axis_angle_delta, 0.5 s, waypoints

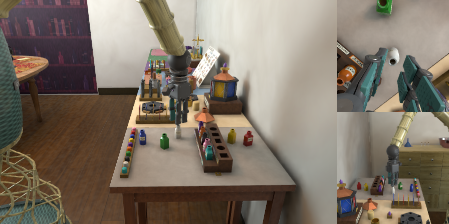R 751 -79 93, 0 -1 -100, -21 98 -1, 29. Camera 430 -911 494, 29 87 -39, 95 -32 0

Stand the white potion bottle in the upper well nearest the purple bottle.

position: 0.0 -0.2 -2.1; rotation: 0.35 -0.05 -0.94 0.1
